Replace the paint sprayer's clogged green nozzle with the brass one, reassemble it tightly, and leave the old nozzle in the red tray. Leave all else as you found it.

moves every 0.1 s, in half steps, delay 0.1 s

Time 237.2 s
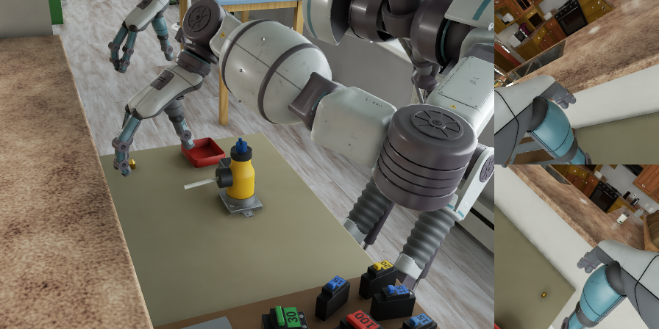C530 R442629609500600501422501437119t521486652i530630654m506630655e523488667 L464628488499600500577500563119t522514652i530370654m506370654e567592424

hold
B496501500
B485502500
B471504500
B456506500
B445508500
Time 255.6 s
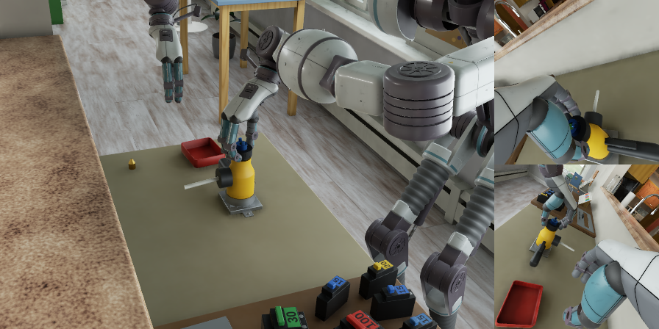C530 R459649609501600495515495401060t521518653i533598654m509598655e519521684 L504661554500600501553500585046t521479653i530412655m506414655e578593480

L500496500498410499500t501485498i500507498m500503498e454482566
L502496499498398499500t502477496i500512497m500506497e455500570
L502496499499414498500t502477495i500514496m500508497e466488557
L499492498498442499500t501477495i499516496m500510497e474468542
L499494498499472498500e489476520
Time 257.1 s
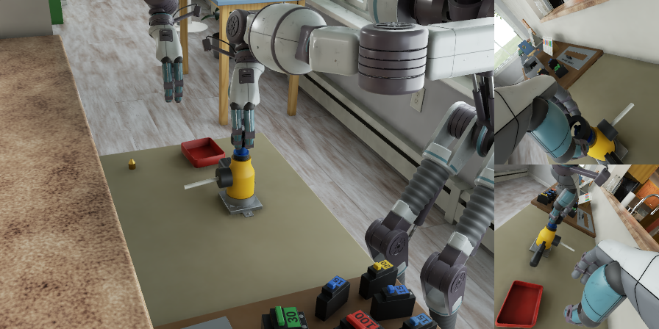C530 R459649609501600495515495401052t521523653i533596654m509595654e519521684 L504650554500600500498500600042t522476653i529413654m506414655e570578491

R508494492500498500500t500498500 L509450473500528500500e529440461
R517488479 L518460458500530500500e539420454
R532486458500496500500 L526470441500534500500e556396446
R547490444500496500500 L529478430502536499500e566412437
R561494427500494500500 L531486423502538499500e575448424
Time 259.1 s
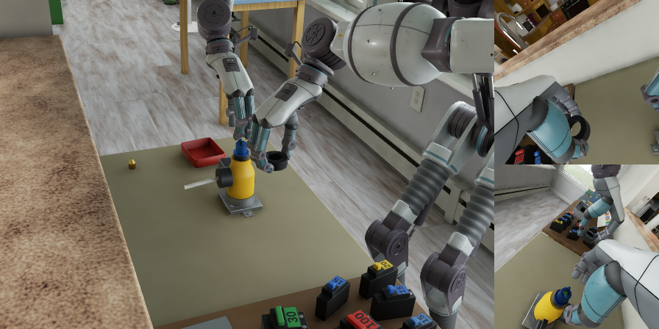C530 R503648556502600495532495406053t521521653i533595654m509595654e514512655 L521642511500600500573500568042t521476653i530413654m506414655e619559447

hold
R505508497t500503500i500497500m500497500
R511518493t500505500i500495500m500495500
R514530492
R511538493t500504500i500495500m500496500
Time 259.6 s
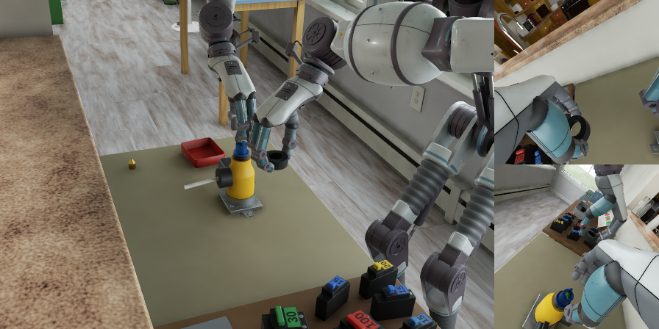C530 R505651555502600495532494406045t521525653i533591654m509590654e512515654 L521642511500600500573500568042t521476653i530413654m506414655e619558447

R508538498t500504500i500496500m500496500
R502532499i500495500m500496500
R502520499t500504500i500496500m500496500 L500500500
R500512500t500504500i500496500m500496500
Rt500504500i500496500m500496500
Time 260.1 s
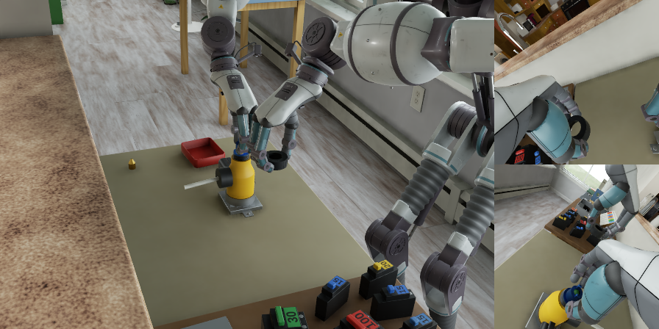C530 R506658554502600495532494406033t522531653i533584654m509584654e508520653 L521642511500600500573500568042t521476653i530413654m506414655e619558447

Rt500504500i500495500m500496500
R500500500t500504500i500495500m500496500
Rt500504500i500495500m500496500
Rt500504500i500495500m500496500
Rt499500500i500495500m500496500
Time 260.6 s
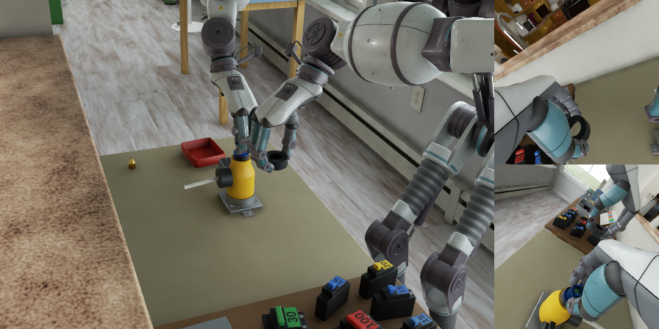C530 R506658554502600495532494406022t522536653i533577655m509578654e508520653 L521642511500600500573500568042t521476653i530413654m506414655e619559447

Rt500499500i501500500m500495500
Rt500504499i500499499m500500499
Rt501510498i499498499m500500499
R500494500t501511498i499496499m500499499
R500480500t501508498
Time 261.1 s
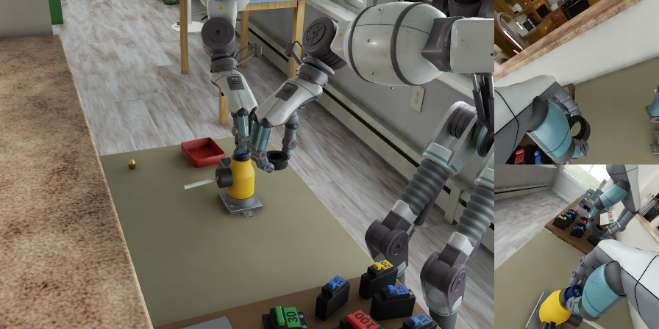C530 R506658555502600495532494406019t521537653i534576655m509577654e508520653 L521642511500600500573500568042t521476653i530413654m506414655e619559447

R500464500t501508498m500496499
R500450500i499495499
R495448503
R484458509e524474512
R465478518e509496525
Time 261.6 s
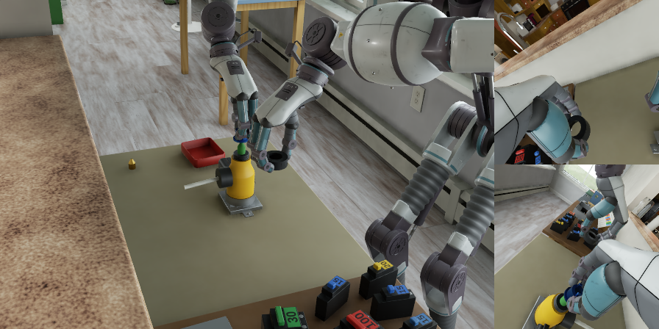C530 R505647555502600494532494406019t522538653i534576655m509577654e514512655 L521642511500600500573500568042t521476653i530413654m506414655e619559447

R445494527e498514530
R427510536e488524526
R416532543e479538520
R416552541t501509498e469552515
R421568538t501510498i499494498m500496498e463562510
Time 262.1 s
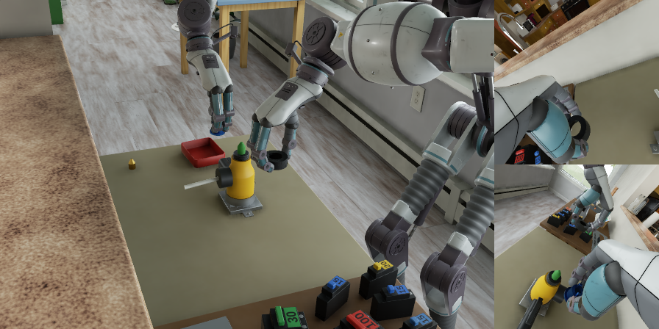C530 R487652564502600494532494406019t522538653i534576655m509577654e510520661 L521642511500600500573500568042t521476653i530413654m506414655e619559447

R430580533t501511497m500495498e460568507
R440588531e459574503
R453598525e460578498
R465604518e462584496
R476602511e467578494
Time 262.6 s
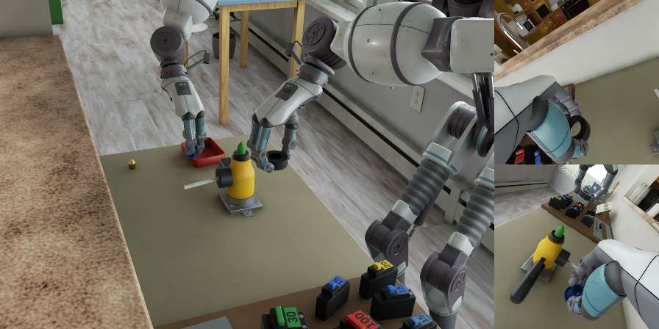C530 R473675571503600495532494406018t521538653i534575655m509577654e500539661 L521642511500600500573500568042t521476653i530413654m506414655e619559447

R485594506e471574493
R495576503e479562498
R500558500 Lt502477495
R500538500
R500522500
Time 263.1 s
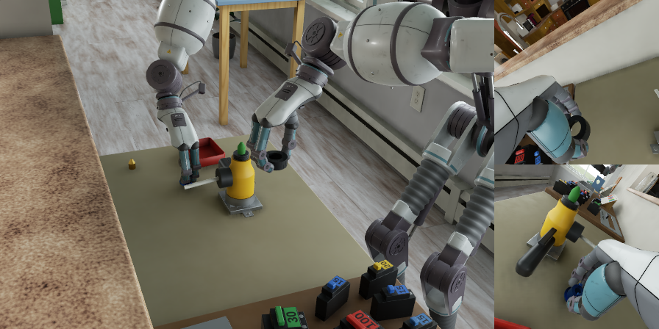C530 R471693572502600495532494406018t521538653i534575655m509577654e495554659 L521642511500600500573500568042t521476653i530413654m506414655e619559447

R500510500
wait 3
Rt501505499i500497499m500498499
R500500500t501500500i500499500m500499500
Rt500499500i500501500m500501500
R500498500
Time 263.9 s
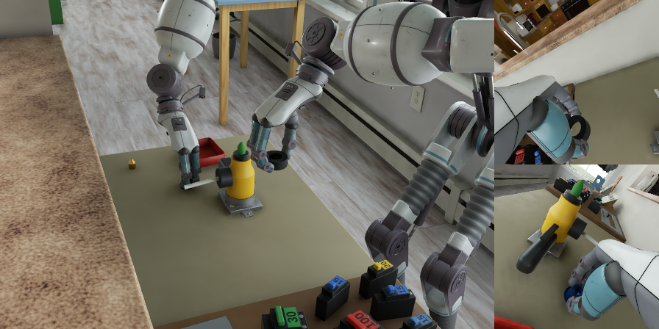C530 R471694572502600495532494406020t522536653i534576655m509577654e494555660 L521642511500600500573500568042t521476653i530413655m506414655e619559447

R500496500t500500499i500501500m500501500
R500494500t500499500i500502500m500502500
R500484500t500495500i499506500m500506500
R500470500t500492500i499511500m500510500
R502446499t500490500i500512500m500510500
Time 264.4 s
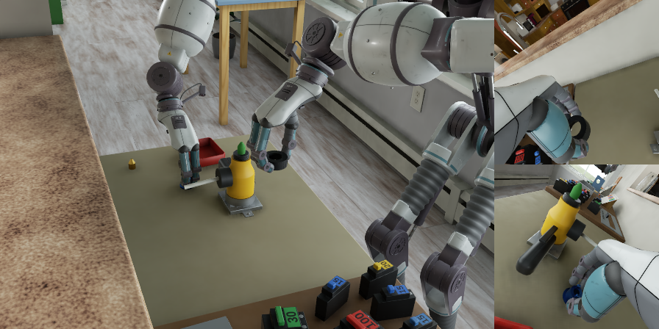C530 R471691572502600495532494406032t521531653i533583655m509584654e495552660 L521642511500600500573500568042t521476653i530413654m506414655e619559447

R506428498t500494500m500507500
R509408494
R518398491
R531394485
R544398478502500499500
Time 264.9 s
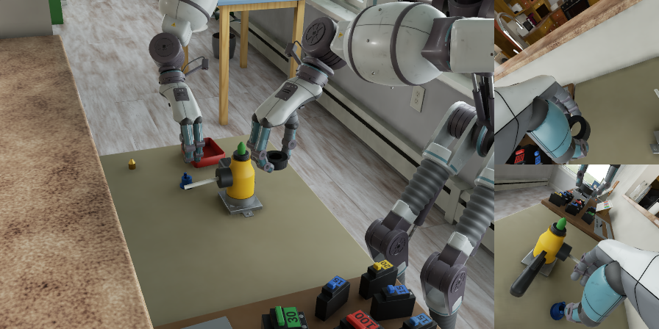C530 R475668570501600494532494406046t521525653i534591655m509591654e502534663 L521642511500600500573500568042t521476653i530413655m506414655e619559447

R556410470
R567420463
R578438460
R584452457
R580472460
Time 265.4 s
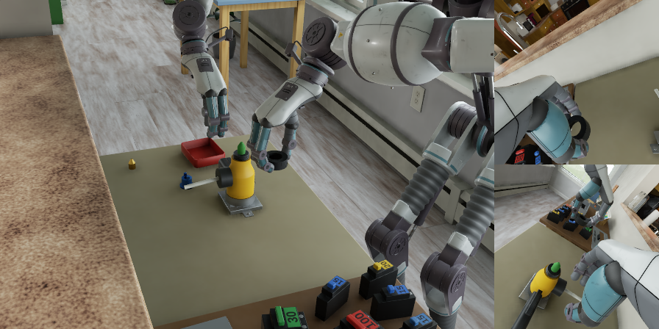C530 R492650561501600495532495405046t521525653i534591655m509591654e512517660 L521642511500600500573500568042t521476653i530413654m506414655e619559447

R567488465
R546504477
R527512486
R513510494
hold
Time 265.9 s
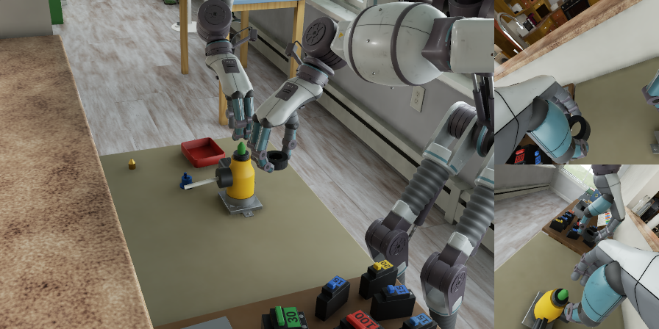C530 R503649556502600495532495405046t521525653i534591655m509591654e512514656 L521642511500600500573500568042t521476653i530413654m506414655e619559447

hold
hold
R505508497t500504500i500496500m500497500
R509518494t500506500i500495500m500495500
R513532494i500495500
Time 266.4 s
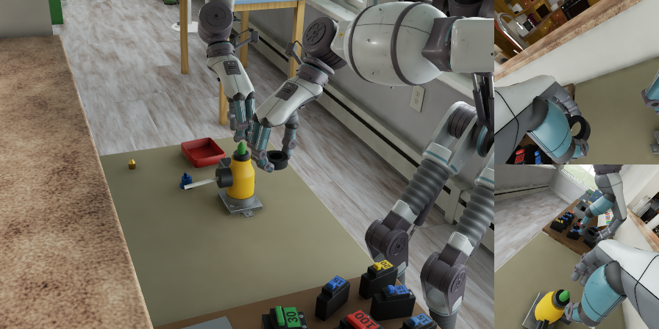C530 R504651555502600495532495405039t521528653i534588655m509588654e512516656 L521642511500600500573500568042t521476653i530413654m506414655e619559447

R513540494t500504500i500495500m500495500
R510540497t500503500i500495500m500495500
R504532499t500503500i500494500m500495500
R500520500t500503500i500494500m500495500
R500512500t500504500i500494500m500495500
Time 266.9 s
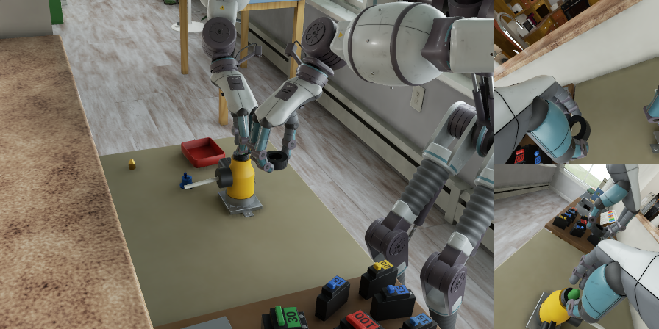C530 R506659555502600495532495405026t522534653i534579655m509580654e507522654 L521642511500600500573500568042t521476653i530413655m506414655e619559447

Rt500504500i500494500m500495500
Rt500504500i500494500m500495500
Rt500504500i500494500m500495500
Rt500504500i500494500m500495500
Rt500504500i500494500m500495500
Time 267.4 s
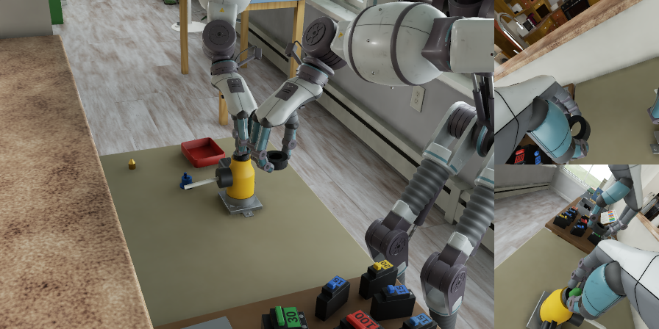C530 R506660554502600495532495405012t522539653i534570655m509573655e507522654 L521642511500600500573500568042t521476653i530413655m506414655e619559447

Rt499500500i500498500m500499500
Rt500509498i499495498m500496498
R500498500t502519494i498491496m499492496
R498492501t503526490i497488494m499489494
R500484500i497489495m499489494
R499478498t502524491i497488496m499487494
